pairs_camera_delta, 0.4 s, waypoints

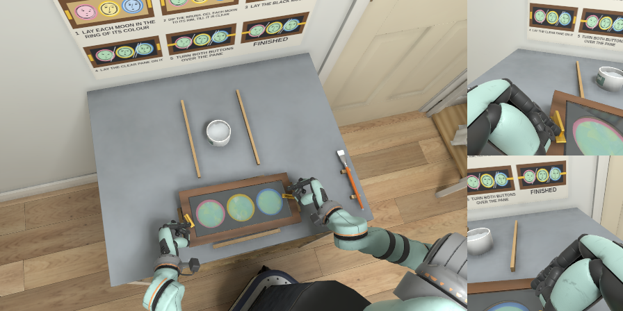R 154 90 945, -77 2 64, 27 -90 35, 0, tips 18 37 68, 15 39 104, 5 37 62. L -121 180 900, 50 -26 83, 70 68 -21, 0, tips 18 -37 67, 16 -36 103, 6 -36 62. Base. Camera 980, 6 -36 -93

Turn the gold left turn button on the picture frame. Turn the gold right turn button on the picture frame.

R: position x=+0 y=-1 z=+1 rotation rx=-0.1 ry=-0.1 rz=+0.1 thumb thumb_x=+0 thumb_y=+0 thumb_z=+1 index index_x=-1 index_y=+1 index_z=+0 middle middle_x=+0 middle_y=+0 middle_z=+0 | L: position x=+4 y=+3 z=+24 rotation rx=-0.2 ry=+1.0 rz=+0.5 thumb thumb_x=+0 thumb_y=-1 thumb_z=+0 index index_x=+1 index_y=+6 index_z=-3 middle middle_x=+0 middle_y=+0 middle_z=+0 | base forward=+0 left=+0 turn_left=+0.0
